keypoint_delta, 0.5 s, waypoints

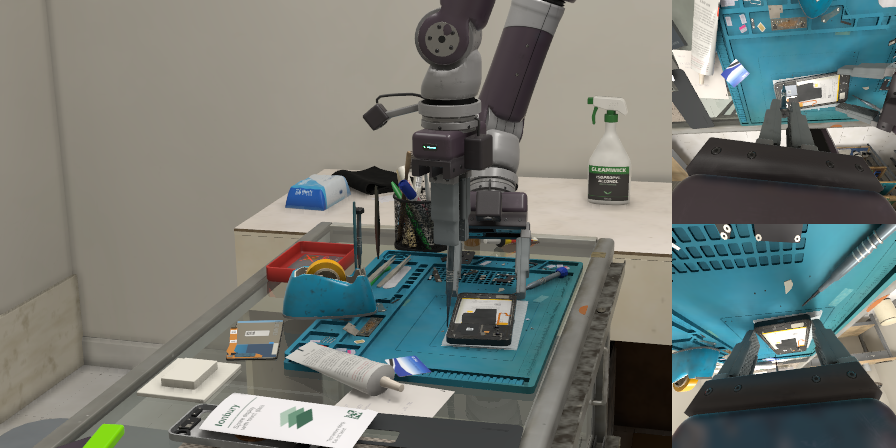R 177 459 1356, -12 80 -59, 98 0 -19, 74. L 121 352 1239, 0 100 -1, 54 0 84, 14. Base. Camera 486, -1 26 96, 100 3 0

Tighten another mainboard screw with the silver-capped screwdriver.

R500500500507501499494501501 L503504497493501489508501512 B500500500
